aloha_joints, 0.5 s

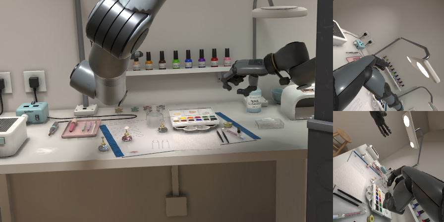R joints -36 13 -1 97 -66 25 48, 401 -278 145, 58 -4 -81, 70 54 47, 7, tips 17 29 108, 25 63 109, 6 44 75, -13 40 67. L joints 10 45 -51 89 5 33 127, 512 65 297, -8 -99 8, -99 8 8, 96, tips 17 13 122, 29 -106 124, 6 -107 125, -18 -107 121. Torso joints 841. Camera -550 1017 497, 67 -70 -25, -73 -68 -4
[0.178, 0.782, -0.894, 1.545, 0.092, 0.574, 2.211, 1.00, 0.017, 0.013, 0.122, 0.029, -0.106, 0.124, 0.006, -0.107, 0.125, -0.018, -0.107, 0.121, -0.627, 0.234, -0.021, 1.689, -1.152, 0.441, 0.845, 0.08, 0.017, 0.029, 0.108, 0.025, 0.063, 0.109, 0.006, 0.044, 0.075, -0.013, 0.040, 0.067, 0.841]

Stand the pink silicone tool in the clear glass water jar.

[0.178, 0.782, -0.894, 1.545, 0.092, 0.574, 2.211, 1.00, 0.017, 0.013, 0.122, 0.029, -0.106, 0.124, 0.006, -0.107, 0.125, -0.018, -0.107, 0.121, -0.581, 0.315, -0.037, 1.631, -1.276, 0.434, 0.657, 0.08, 0.018, 0.029, 0.107, 0.025, 0.063, 0.109, 0.006, 0.044, 0.075, -0.013, 0.040, 0.067, 0.841]
